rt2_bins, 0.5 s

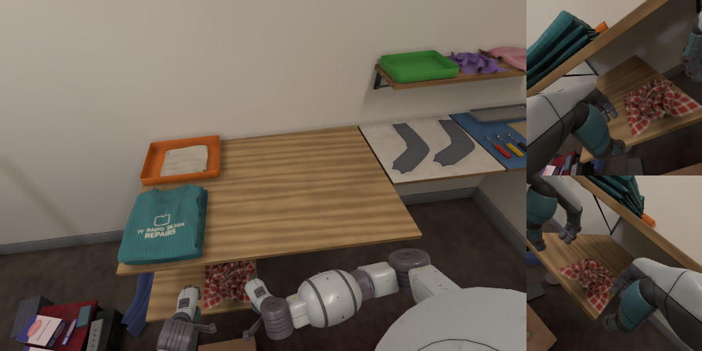R 628 23 621, 15 -2 -99, 99 -6 15, 51, tips 21 22 154, 30 93 155, 6 93 155. L 713 228 622, 14 -4 -99, -96 24 -15, 51, tips 22 -22 153, 30 -93 154, 6 -93 154. Base. Camera 245 124 1660, 64 -29 -71, -47 -88 -6

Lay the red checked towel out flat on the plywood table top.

0 130 128 118 128 128 128 147 128 128 128 128 128 128 128 128 128 130 128 118 128 128 126 147 128 128 128 128 128 128 128 128 128 128 128 128
